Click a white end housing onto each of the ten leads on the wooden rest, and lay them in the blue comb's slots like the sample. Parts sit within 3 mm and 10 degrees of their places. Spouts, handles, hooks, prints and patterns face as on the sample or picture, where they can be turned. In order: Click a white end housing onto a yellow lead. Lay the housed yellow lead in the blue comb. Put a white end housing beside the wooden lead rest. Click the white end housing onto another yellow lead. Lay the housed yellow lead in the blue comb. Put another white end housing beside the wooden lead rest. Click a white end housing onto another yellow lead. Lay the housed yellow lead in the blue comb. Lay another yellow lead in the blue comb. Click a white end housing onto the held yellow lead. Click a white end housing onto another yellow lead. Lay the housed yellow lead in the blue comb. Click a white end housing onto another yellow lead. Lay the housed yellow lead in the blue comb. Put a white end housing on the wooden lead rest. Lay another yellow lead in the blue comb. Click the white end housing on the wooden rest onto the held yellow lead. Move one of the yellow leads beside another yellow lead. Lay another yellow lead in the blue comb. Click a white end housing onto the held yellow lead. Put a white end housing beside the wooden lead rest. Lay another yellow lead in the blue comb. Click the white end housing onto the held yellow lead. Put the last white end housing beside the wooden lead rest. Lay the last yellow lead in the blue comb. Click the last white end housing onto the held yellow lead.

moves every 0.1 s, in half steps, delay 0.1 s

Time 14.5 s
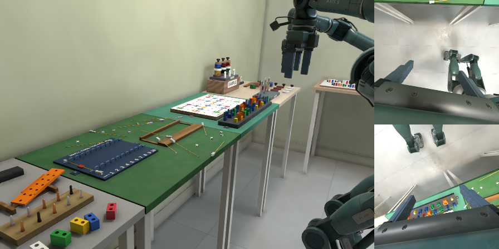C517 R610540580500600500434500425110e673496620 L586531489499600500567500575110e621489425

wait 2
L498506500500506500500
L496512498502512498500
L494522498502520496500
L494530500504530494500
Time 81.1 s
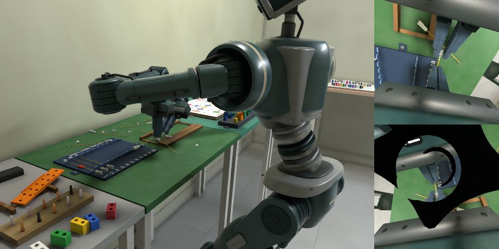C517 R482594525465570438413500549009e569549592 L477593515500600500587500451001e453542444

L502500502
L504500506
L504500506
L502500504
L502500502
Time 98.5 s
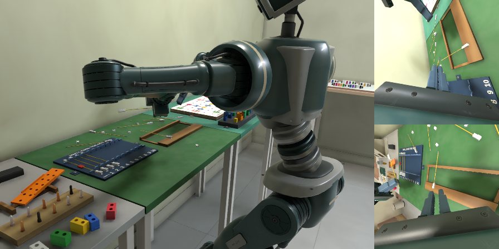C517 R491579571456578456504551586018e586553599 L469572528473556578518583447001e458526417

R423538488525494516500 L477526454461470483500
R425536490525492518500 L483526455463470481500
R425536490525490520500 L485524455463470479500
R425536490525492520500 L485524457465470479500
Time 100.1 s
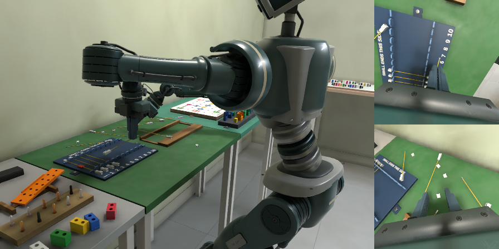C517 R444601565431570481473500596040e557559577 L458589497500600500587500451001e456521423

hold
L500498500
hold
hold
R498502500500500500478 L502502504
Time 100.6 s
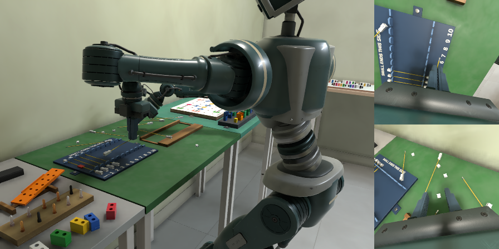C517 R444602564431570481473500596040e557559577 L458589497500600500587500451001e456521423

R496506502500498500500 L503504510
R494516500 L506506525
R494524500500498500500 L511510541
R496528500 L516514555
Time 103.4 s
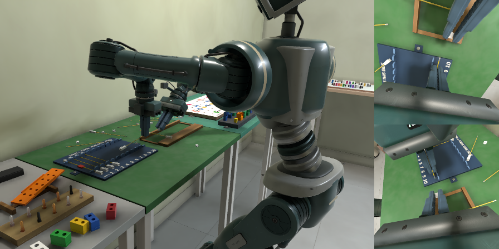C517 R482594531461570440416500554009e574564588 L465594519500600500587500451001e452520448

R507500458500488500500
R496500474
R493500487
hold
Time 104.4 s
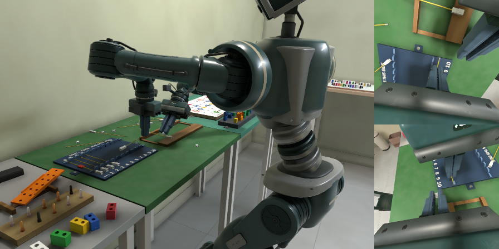C517 R482594524464570438413500550009e571564586 L466594519500600500587500451001e452520448

L521498486500502500500
L534498481500504500500
L541498483
L541500489500502500500
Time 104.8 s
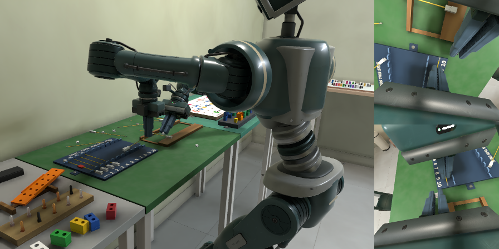C517 R482594524464570438413500550009e571564586 L472594516500600500586500449001e452520446

L532500496
L520500502498502500500
L508500503
hold
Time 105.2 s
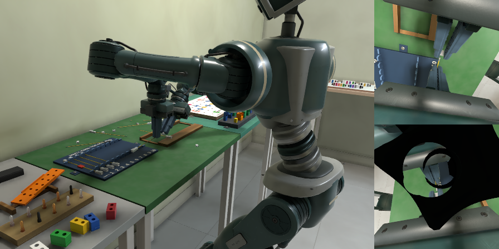C517 R482594524464570438413500550009e571564586 L477594516500600500586500448001e452520448

hold
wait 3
L500500500500498500500
hold
L502500500500498500500
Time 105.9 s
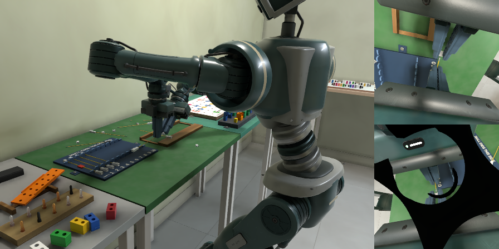C517 R482594524464570438413500550009e571564586 L477594516500600500586500449001e452520448

L502500504
L504500506
L504500506
L504500504
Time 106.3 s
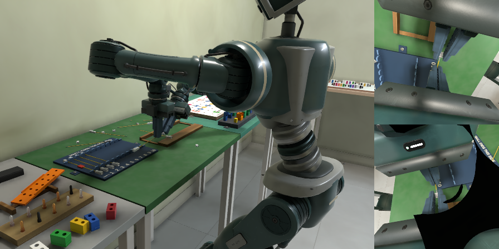C517 R482594524464570438413500550009e571564586 L477594517500600500586500450001e452520449

L502500504
hold
hold
hold
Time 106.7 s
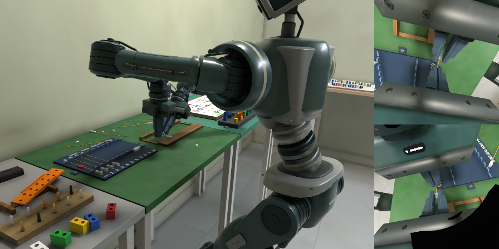C517 R482594524464570438413499550009e571564586 L478594517500600500586500450001e452520450

L502500502
hold
R500500498 L506500506502498500500
R498500494498500500500 L507500511
R497500492 L507500511502500498500
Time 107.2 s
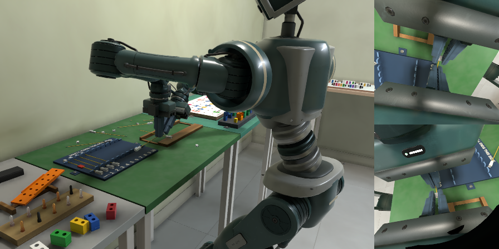C517 R482594524464570438413500550009e571564586 L478594518500600500587500451001e452520451

R495498488 L507498513
R495496486 L509496513
R495496484496498504500 L509496513
hold
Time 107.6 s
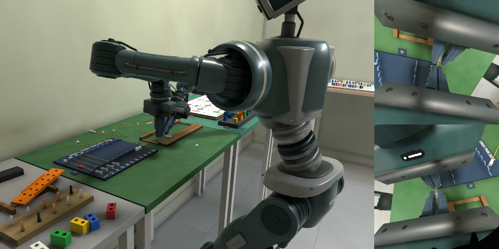C517 R482594524465570438413500550009e571564586 L479594519500600499587500451001e452521452

hold
R495498486 L505498510
R497498490 L504498506
R498498494498500502500 L502500502504502498500
R500500498 L500500498502502500500
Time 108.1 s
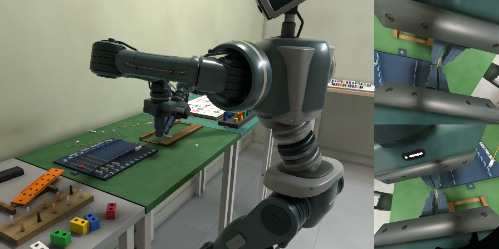C517 R482594524464570438413500550009e571564586 L478594519500600500587500450001e452521451

R500500502500500500500 L498500498500500500500
R502500504 L496502498
Le500494498
L498502496
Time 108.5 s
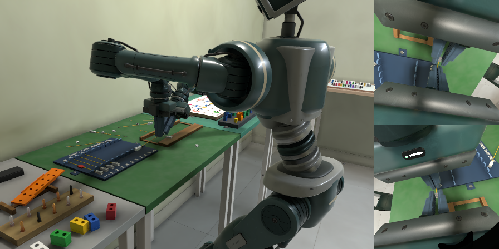C517 R482594524464569438413500550009e571564586 L478594519500600500587500450001e452520451

R502500504
hold
hold
R502500504500500498510
hold
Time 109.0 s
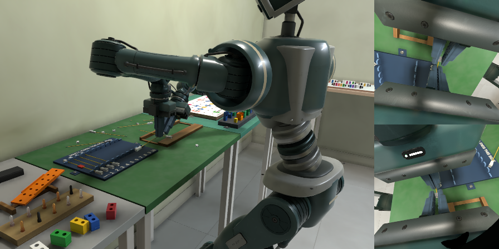C517 R482594524464569437413500549009e571564586 L478594518500600500587500450001e452520451

hold
hold
R500500502
R502500504
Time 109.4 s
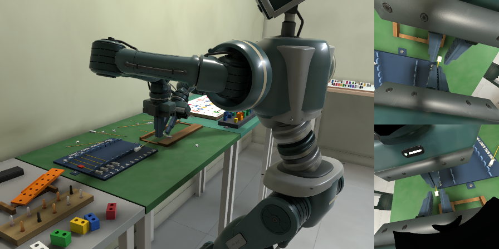C517 R482594525465570437413500549019e571564586 L478594518500600500587500450001e452520451

R505500510 L496500500500498500500
R511500519 L490500497500492500500
R514500523 L471502490500476500500
R514500525 L445504482500454500500
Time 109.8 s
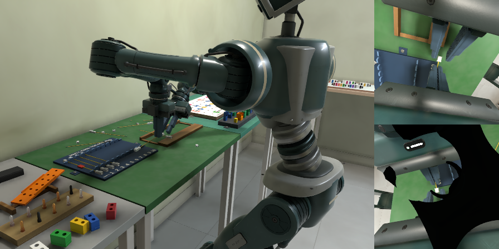C517 R484594528465570438413500550019e574564588 L477594518500600500589500454001e452520449

R511500519 L420504476500434500500
R507502513 L402506470500420500500
L392508466500412502500e504504452
L390508465500410502500e505500462
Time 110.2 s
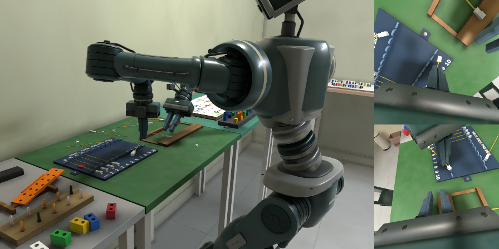C517 R486595531465570438413500550019e576564589 L456595511500600500599500511001e452522439

R500498500 L390506467500410502500
L390506465500410502500
L398506468500416502500
L408506471500426502500
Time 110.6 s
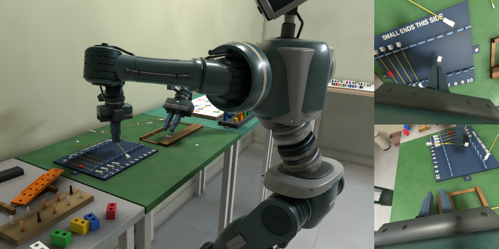C517 R486594531465570437413501550019e576564590 L436597505500600500577500564001e453523434

L433504479500444502500e500500500
L459502487500466502500e500496502
L482500497500486500500
L494500500500496500500
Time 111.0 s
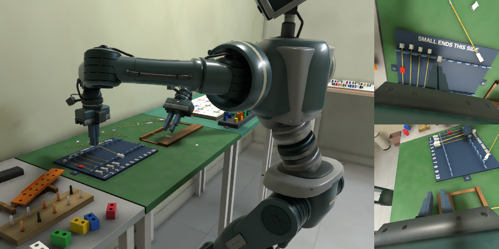C517 R486594531465570438413500550019e576564590 L424597500500600500550500587001e453524435

hold
hold
R500500500
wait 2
R502500504502504500500 L500504500
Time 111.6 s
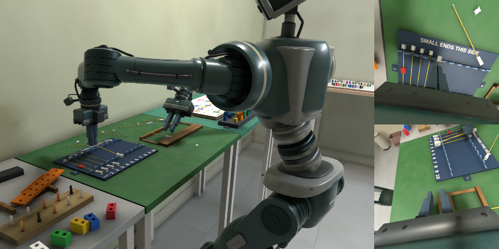C517 R486594531465570438413501550019e576564590 L423597501500600500550500587001e453524435

R505498510502510500500 L502508502
R512494525504524498500 L502520502
R517492539506540494500 L502530502
R524488554509552493500 L500536502500498500500
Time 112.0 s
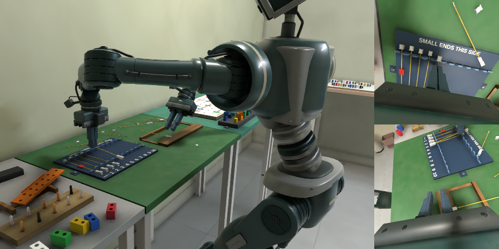C517 R489593538454573449426500567019e582562593 L424602501500600500550500587001e453525435

R527486560509560491500 L500532500
R529486562507562488500 L500522500500500500500
R529486564505564488500 L500512500500500500511
R529486564505564488500
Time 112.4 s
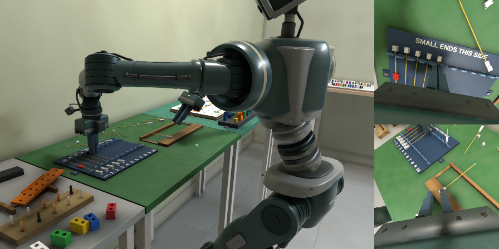C517 R495590551443579477463500593019e591559598 L423606501500600500549500587006e452527437

R529486564503564486500 L500504500
R527486564501564486500
R527488564501564486500 L500502500
R529488564499566486500 L500498500
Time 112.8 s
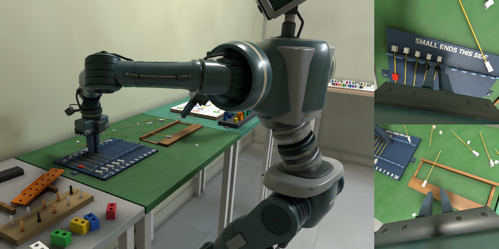C517 R501587565446584505509500600019e594556600 L423606501500600500549500587012e452527437

R529486562497564486500 L500492500
R529486562497564488500 L500472500
R527486564495564488500 L500456500500502500500
R529488562493562487500 L500460504500506500500
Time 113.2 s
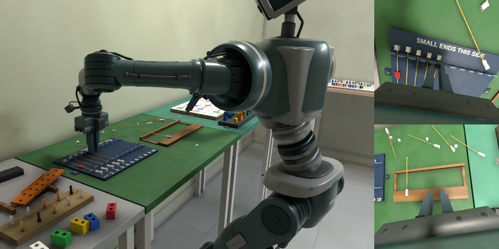C517 R507584576459588522548500588019e592554600 L424601501500600500549500587012e453525435

R529488562493562489500 L501474508498512498500
R529488564493564489500 L508486521494532494500e496492532
R527492564491564491500e497476508 L514494533493554491500e494492548
R527496564488564493500e503462512 L517500545489572491500e495496566
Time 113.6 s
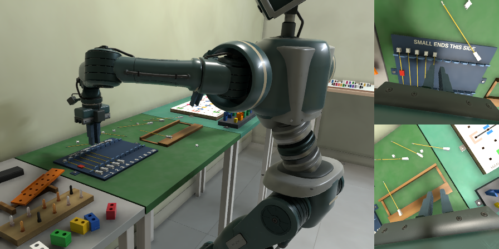C517 R513582592480593532585500552019e591551601 L425597506504600496572500569012e452524441

R529500564488564493500e509450517 L518500550487580491500e496500576
R529502562488562495500e509456513 L520498554485586491500
R529502562488562497500e513464511 L520498554483588493500
R529504562486562499500e510476507 L520498554482586497500
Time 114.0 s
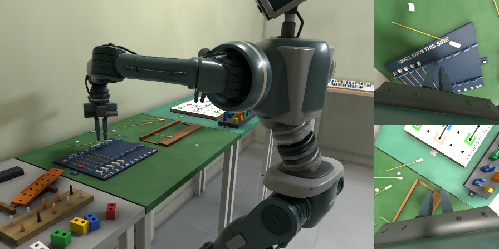C517 R519582603496596529599500514019e594543604 L429597516503599483598500521012e452524457

R529502564486564499500e510484505 L518500552482586499500
R529502564488564501500 L518500552484586503500
R529502564488564503500 L520500552484586505500
R529504562488562503500 L520498554483586507500
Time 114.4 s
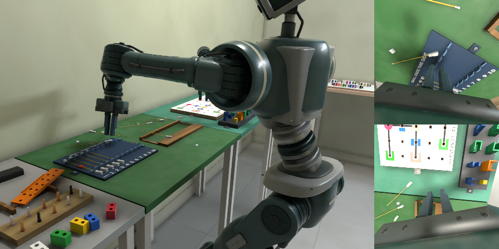C517 R526582619507598517593500462019e596541605 L434597528486595473588500453012e456523472

R527502562488562505500 L520498554485586509500e517490543
R527502564489564507500 L520500554489588511500e515482535
R529502564491564509500 L520498554491588513500
R529502564493562510500 L522498554493588515500
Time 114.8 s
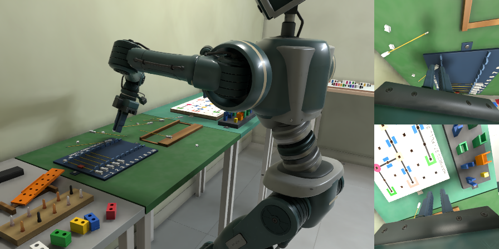C517 R531583630508599507570500429019e598541605 L437597538465591480550500413012e459521479

R529500564493562510500 L522498554495586516528
R527502560493558510500 L520500552497584516500
R524504554495554510500 L520500552499586516500e499482492
R517502539497540508500 L520500552503586516500
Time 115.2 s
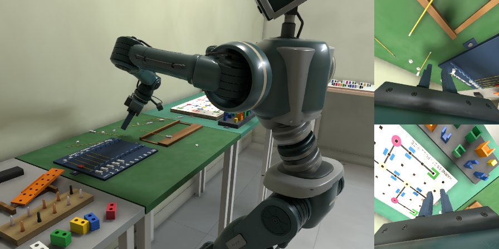C517 R538583644501600500529499404019e600541605 L442596551448585510481500402038e459518480

R510500523500524504500 L522500552507586515500
R503500510 L522500552509586513500
L522498552511586513500
L522498552513584511500
